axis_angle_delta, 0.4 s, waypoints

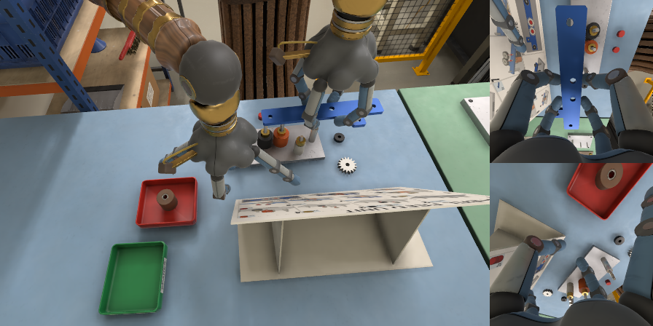R 669 -295 110, -1 0 -100, -93 38 1, 36, tips 0 -28 179, 146 0 158, 0 28 179, -146 0 157. L 615 -71 203, 0 1 -100, -79 -61 -1, 55, tips 0 38 179, 37 -1 178, 1 -37 178, -37 1 178. Base. Camera 961 -308 630, -52 9 -85, 22 97 -3

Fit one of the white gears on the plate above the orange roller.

right position: 0.0 0.0 0.0; rotation: -0.41 -0.82 0.39 0.5; gripper: 3.7; thumb: 0.0 0.0 0.0; index: -0.1 0.0 0.0; middle: 0.0 0.1 0.0; ring: 0.1 0.0 0.0
left position: -6.2 -6.9 -6.2; rotation: -0.89 0.42 -0.20 0.2; gripper: 4.0; thumb: 0.1 -1.0 -0.4; index: -1.3 0.9 -0.5; middle: -0.9 1.3 -0.6; ring: 1.1 -0.9 -0.4
base: 0.0 0.0 0.0
